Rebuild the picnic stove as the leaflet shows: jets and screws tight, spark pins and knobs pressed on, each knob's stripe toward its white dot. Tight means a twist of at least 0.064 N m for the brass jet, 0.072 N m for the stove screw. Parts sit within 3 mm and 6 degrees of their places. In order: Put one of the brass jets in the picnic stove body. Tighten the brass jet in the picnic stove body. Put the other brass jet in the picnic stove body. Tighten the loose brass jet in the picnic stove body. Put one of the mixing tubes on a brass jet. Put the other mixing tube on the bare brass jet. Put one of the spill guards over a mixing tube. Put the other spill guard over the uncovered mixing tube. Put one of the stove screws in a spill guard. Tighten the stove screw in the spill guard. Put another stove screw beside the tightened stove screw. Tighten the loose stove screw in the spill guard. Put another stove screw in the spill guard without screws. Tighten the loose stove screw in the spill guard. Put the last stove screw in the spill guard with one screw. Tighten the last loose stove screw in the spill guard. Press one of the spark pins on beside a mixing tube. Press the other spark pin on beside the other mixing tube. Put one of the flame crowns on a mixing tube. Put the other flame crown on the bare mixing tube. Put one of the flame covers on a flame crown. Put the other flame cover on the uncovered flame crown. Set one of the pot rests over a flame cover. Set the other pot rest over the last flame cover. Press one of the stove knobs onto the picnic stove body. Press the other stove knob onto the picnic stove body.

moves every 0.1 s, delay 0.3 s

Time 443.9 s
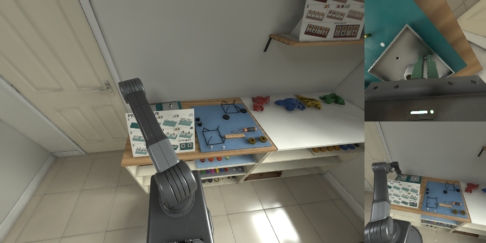C547 R420682449500600500411500546007e449583370 E494546

R502499499500550500500
R502499499500550500500
R502499499500551500500
R501499499500551500500
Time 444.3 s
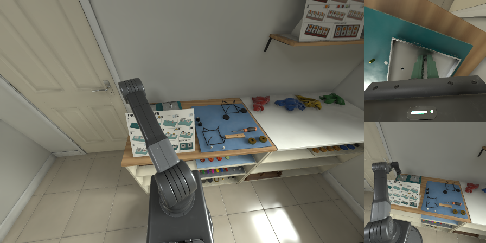C547 R420682449500600500450500587007e449583370 E494546

R501499499500551500500
R501499499500551500500
R501499500500547500500
R501499500501530500500
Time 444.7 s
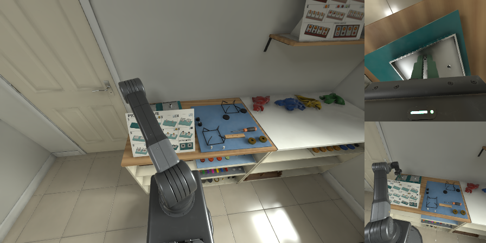C547 R420682449500600500523500597007e449583370 E494546

hold
hold
R501499500500500500500
hold
